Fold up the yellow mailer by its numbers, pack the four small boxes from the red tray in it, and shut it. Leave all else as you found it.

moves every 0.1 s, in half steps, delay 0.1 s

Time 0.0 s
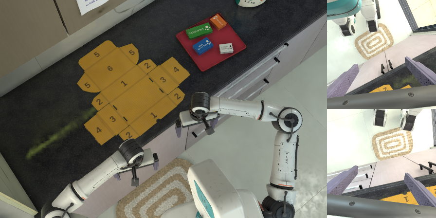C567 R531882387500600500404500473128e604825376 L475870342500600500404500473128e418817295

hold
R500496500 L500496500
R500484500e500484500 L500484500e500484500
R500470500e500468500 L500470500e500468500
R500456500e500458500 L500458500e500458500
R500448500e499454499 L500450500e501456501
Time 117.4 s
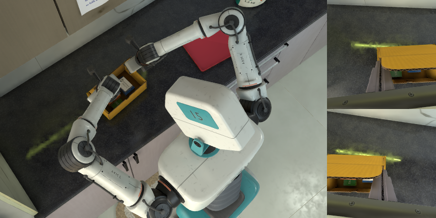C567 R468873453465586536578505563002e557783448 L435873420465587536566496575002e437781332

R518532487530498523500e499534524 L512532481528502529500e479528502
R513526493527496520500e491540524 L508526486522504526500e476536511
R508520497522496515500e485532516 L504520490516504521500
R506514500514498508500 L503514494510504515500
R504510498510498504500 L501510496505504510500
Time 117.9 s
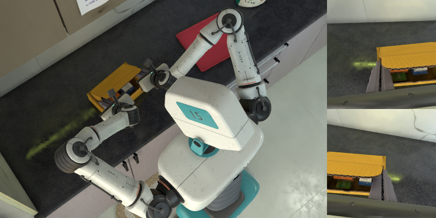C567 R472879450449568553574504567002e555791453 L437879417449568553570497571002e434787335

R503506500
L500502497500500500500
hold
hold
L500502500501500499540
L500502500501500499540
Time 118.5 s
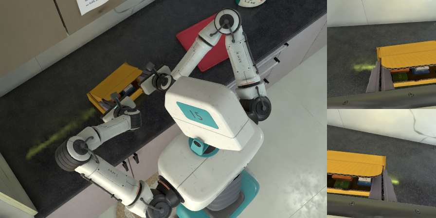C567 R472880450448566554573503568002e555791453 L437880417448567554571498571002e434788336

L500500500500500500540
L500500497500500500540
L500500500500500500540
L499500501500500500529
hold
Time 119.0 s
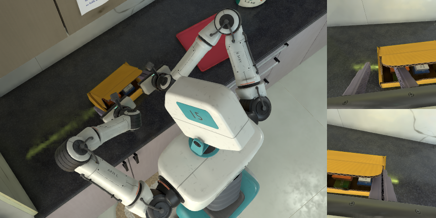C567 R472880450449567553574502568002e555791453 L437880417448567554571498571070e434788336

hold
L499500499499502501500
L499500499489514512500e504496501
L500498500477528525500e503500503
L499498501463544536500e499506501
L497498500455556545500e500498500
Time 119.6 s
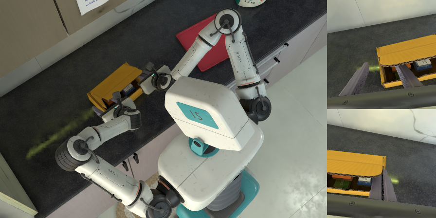C567 R472880450449567553574502568002e555791453 L437880417448567553580516558070e434788336

L497498500451562550500e503494500
L499498499448566552500e500498497
L497498497448568552500e493506493
L496498496448568552500e493504490
L496500496453560547500e497502494
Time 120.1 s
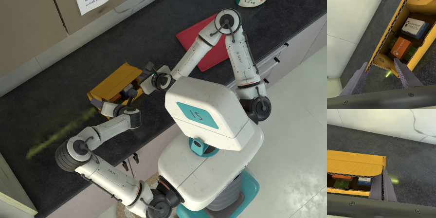C567 R472880450449567553574502568002e555791453 L436879417448567553573567488070e433788335

L497500497460550539460e494506495
L499498499478530523460
L499500499493510507460
L500500500499500501460
L500502500500500500490
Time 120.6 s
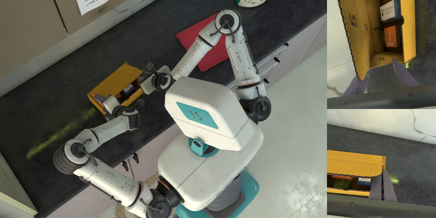C567 R472880450449567553574503568002e555791453 L436879416448567553547574453060e432789334

L500502500500500500490
L500502500499500501490
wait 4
R499498501501500501524
hold
hold
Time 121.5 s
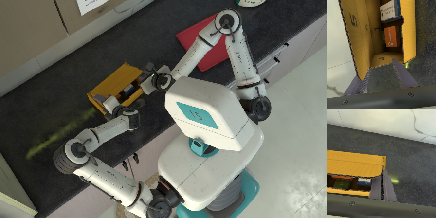C567 R472880451449567553574503568014e555791453 L436879416448567553547574453060e432789334

hold
hold
hold
R511488491
R529464481
R545446485493500496474e563458494
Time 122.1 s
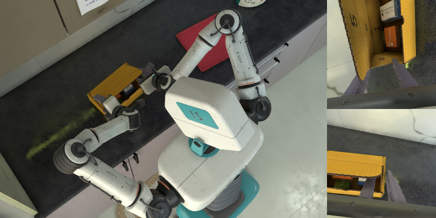C567 R473877449448567554574503568026e558789452 L436879416448567553547575453060e432789334

R554438501480496489500
R541432514468494481500
R513426518460492479500
R476428502455490477500
R450440480451488476500
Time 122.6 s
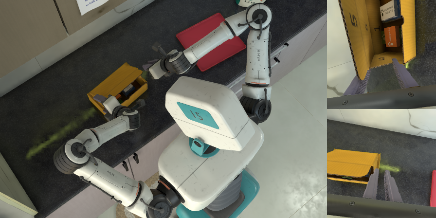C567 R482859451457584532571510569000e579783452 L436879416448567553547575453060e432789334

R436464457451488476500
R437486441455490477500
R456506442467492483500
R486522457483496492500
R508528474
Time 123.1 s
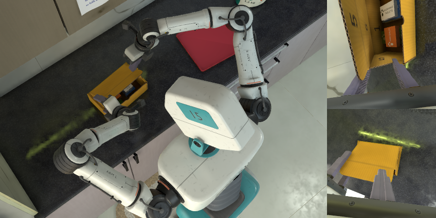C567 R468853438474596494568523569000e560788452 L436879416448567553547575453060e432789334

R514522485
R511518488
R511520488
R512528487
R515538487
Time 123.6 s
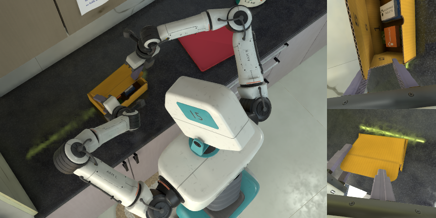C567 R471859434473596494568524569000e563788453 L436879416448566554547575453060e432789334

R511544491
R507546496e496508504
R501544499
R497538503
R496536504
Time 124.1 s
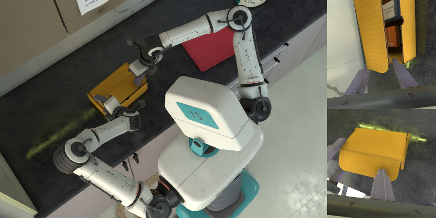C567 R472869432473596494568524569000e562791455 L436879416447566554546575453060e432789334

R495534509
R496546507496498496500
R500568503490498490500
R501574501485498483500 L500500500
R497560503482498481500
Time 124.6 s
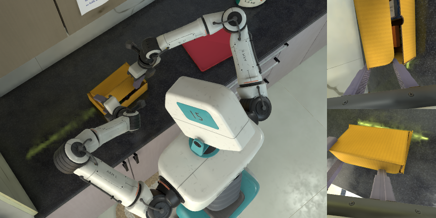C567 R472881433477597489568524569000e557798457 L436879416447566554546575453060e432789334

R497542503481498482500
R499532501483496484500
R499522501488498489500
R499512501494500495500
R499510501499500499500
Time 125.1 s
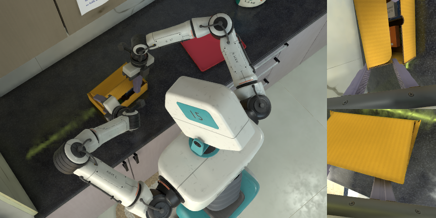C567 R471888434491596475570524567000e550806458 L436879416448567553547575453060e432789334

hold
hold
L500500500499500499510
L500500500499500499506
hold
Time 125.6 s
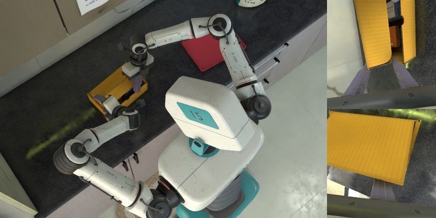C567 R471888434491596474570524567000e550806458 L436879416448567553547574453063e432789334

hold
R500510500501500501500 L497500500493510510500
R500510500504502504500 L493500499482528527500e500502500
R500510500504502504500 L490498496473540538500e494506495
L487496493466546539500e488508483
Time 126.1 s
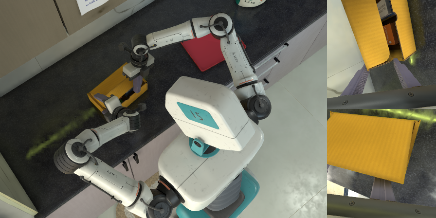C567 R471888434489597477570524567000e551805458 L434878416446564555524574437067e432789333

R499510501503502503500 L493502493470536529500e484514485
R499510501509502508500 L504512490483518515500e483524495
R499510501513502512500 L512524490e489524506
R499510501515502514500 L515530490
R499510501516504515500e518474495 L517536488
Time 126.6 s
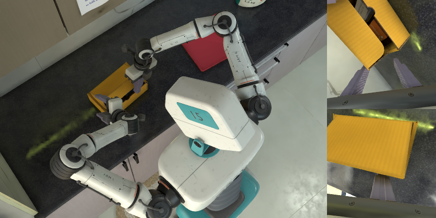C567 R471889434481597486569524568000e555802458 L434879414445563556503568426068e429793332

R499510501516504515500e517472494 L517538488
R499510501510502512500e511482497 L514534491
Re506494500
R499508504501500501500 L504510498
hold
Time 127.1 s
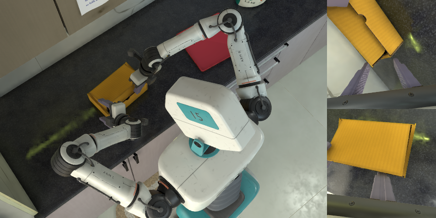C567 R471889433472596494568524569000e558797457 L436884412446563555503567426067e428796334

hold
R503484497
R505456491500502497500
R501428496494500483500 L501504501
R499420499489498471500
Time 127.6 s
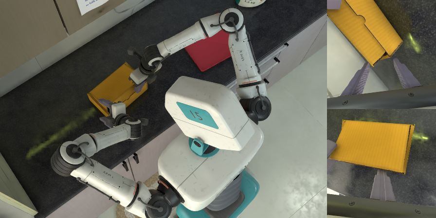C567 R472880433477597493570521568000e557794455 L436885412446564555502566425066e428796334

R489438506491498478500
R481468518495498490500
R477498525
R477522525
R486546515
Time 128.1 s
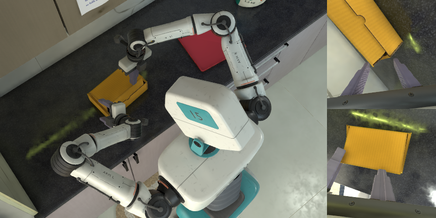C567 R467873437488599488571517569000e549796453 L436885412446564555503566425066e428796334

R496562504 L500500500
R501560499 L499490499
R501554501 L491474495
R501544501 L481462482
R500534500 L471456473e485484434
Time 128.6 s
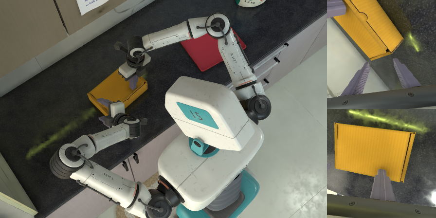C567 R467888437488598487571517569000e547802455 L434880410446564555503566425066e428793329

R500520500 L480472481e486496451
L493492493e495500482
hold
hold
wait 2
L499502504
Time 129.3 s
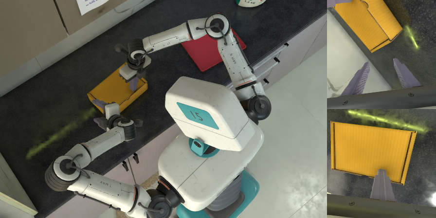C567 R467889437488598488571517569000e547802455 L432876407446564555503566425066e426792322

hold
L497502503
hold
hold
hold
R501480501500500500540 L484492493491498489514e492500468
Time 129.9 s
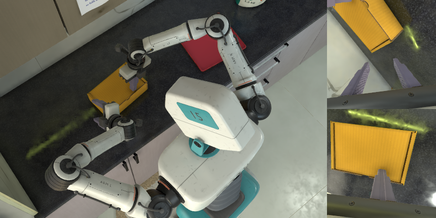C567 R467889437488598488571517569000e547802455 L431876408446564555503566425066e426792323

R504450504500500500540 L468480487481496479500e487500441
R519436518500500500540 L463472481477494472500
R539442534500500500540 L464472480475494471500
R554454548500500500540e560480512 L466472484476496470500
R558466555500500500540e564486514 L464474483477496472500
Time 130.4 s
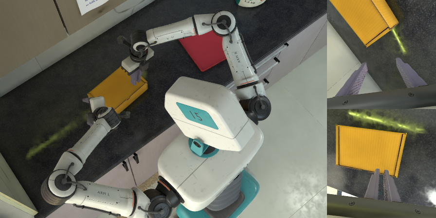C567 R473876443487598488571517568034e557796456 L423870404460583539519549415080e425791310

R561472555499500499539e564494514 L466476484478496474500
R562472556 L473480485482496478500
R561472555 L486488492490498488500
R560472553
R551478545
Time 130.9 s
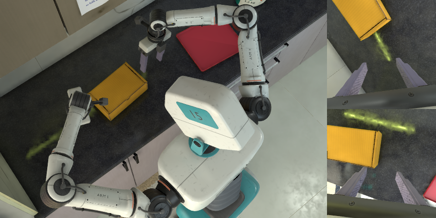C567 R490868458487598488571518568080e575796460 L416865400476594525529531410080e424791310

R538482536 L500502500
R520490519
hold
hold
hold
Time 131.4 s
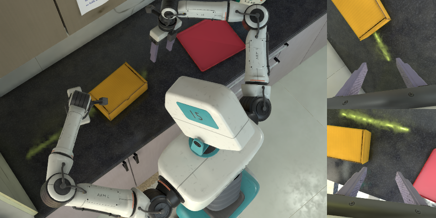C567 R497865464487598488571518568080e579797460 L416865400476594525529531410080e424791310

hold
hold
R500502500 L501500499
hold
hold
hold
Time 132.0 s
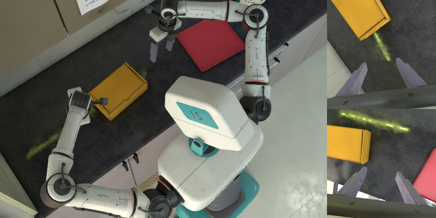C567 R497865464488598488571517568080e579797460 L416865400476594525529531410080e424791309

hold
hold
hold
hold
hold
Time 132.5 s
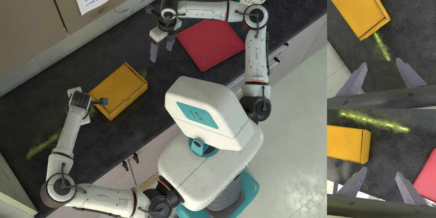C567 R497865464488598488571517568080e579797460 L416865400476594525529531410080e424791309

hold
hold
hold
hold
hold
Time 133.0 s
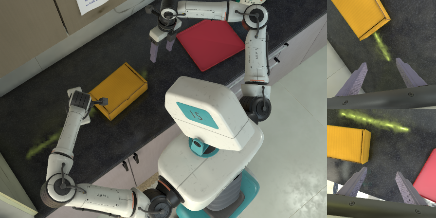C567 R497865464488598488571517568080e579797460 L416865400476594525529531410080e424791309

done
